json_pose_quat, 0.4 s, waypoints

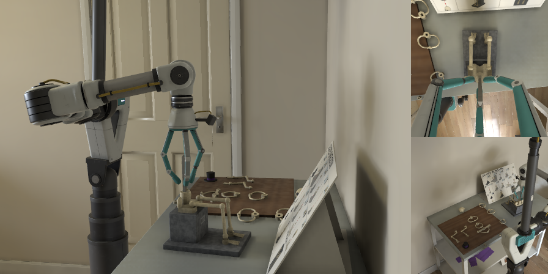R 494 -436 173, 0 0 -100, -52 -86 0, 24, tips 0 -20 198, 15 9 198, -15 9 198. Camera 897 -1583 485, -28 95 -16, 96 28 -3
{"arm": {"position": [0.494, -0.436, 0.173], "rotation": [0.001, -0.963, 0.269, 0.000], "gripper": 0.024, "thumb": [0.000, -0.020, 0.198], "index": [0.015, 0.009, 0.198], "middle": [-0.015, 0.009, 0.198]}}

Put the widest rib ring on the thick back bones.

{"arm": {"position": [0.500, -0.422, 0.267], "rotation": [0.000, -0.963, 0.268, 0.001], "gripper": 0.035, "thumb": [0.000, -0.024, 0.200], "index": [0.021, 0.012, 0.199], "middle": [-0.021, 0.012, 0.199]}}
